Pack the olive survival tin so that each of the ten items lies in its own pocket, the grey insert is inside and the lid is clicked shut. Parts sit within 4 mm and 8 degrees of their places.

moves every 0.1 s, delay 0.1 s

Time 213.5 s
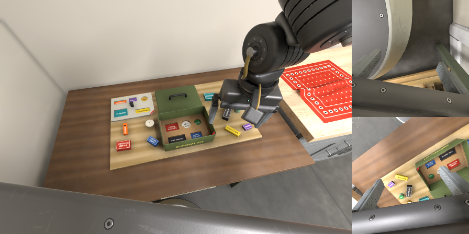C555 R537590305500600500401500512110e598515308 L431778243501600509406498533110e430645232

hold
B500500505
B500500517
B500500534
B500500550
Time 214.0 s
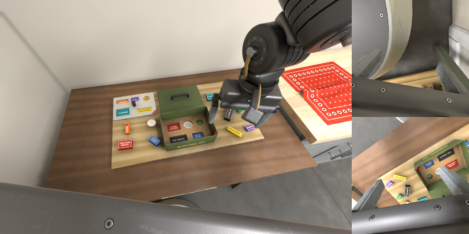C555 R537590305500600500401500512110e597515308 L431777243501600509406498533110e429645232

R498500501 B500500562
L499500499 B500500569
R499500500 B500500572
B500500572
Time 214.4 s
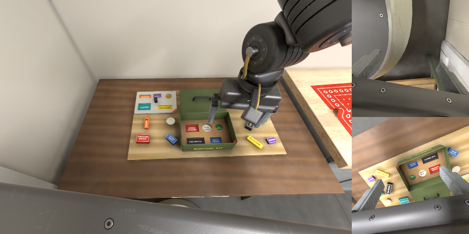C555 R537590305500600500401500512110e600515305 L431777243501600509406498533110e430645234

B500500565
B500500555
B500500541
B500500524
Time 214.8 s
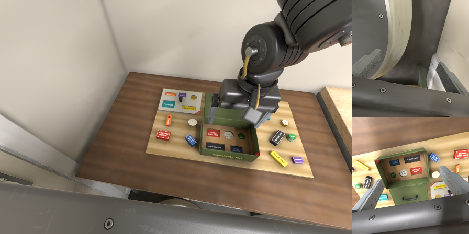C555 R537590305500600500401500512110e599515306 L431778242502600509406499533110e430645233

L501500501
R502500499
hold
hold
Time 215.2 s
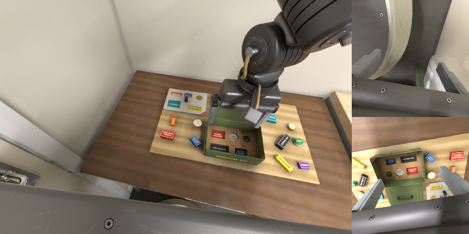C555 R537590305500600500401500512110e597515308 L431778243501600509406498533110e430645232

hold
L500500500
R500497500e500497500 L500497500e500497500
R500491500e500491500 L500490500e500491500
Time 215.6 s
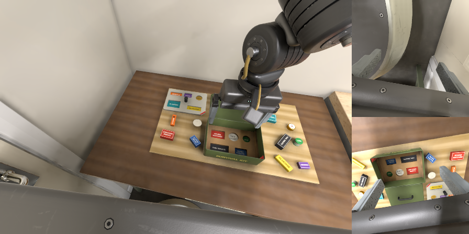C555 R537590305500600500401500512110e598515308 L431778243501600509406498533110e430645232

R500482500e500482500 L500482500e500482500
R500475500e500475499 L500474500e496476490
R500469500e501471498 L500469500e492472478
R500471499e500473499 L500471500e494473483
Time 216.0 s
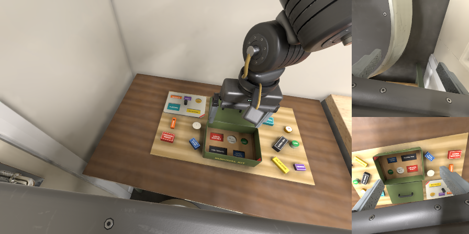C555 R537589305500600500401500512110e598515307 L431777243501600509406498533110e429646231

R500474499e500475499 L500474500e498475491
R500478500e500477500 L500477501e500477500
R500479501e500478501 L500478500e501477502
R500477500e500478500 L500477500e500477501
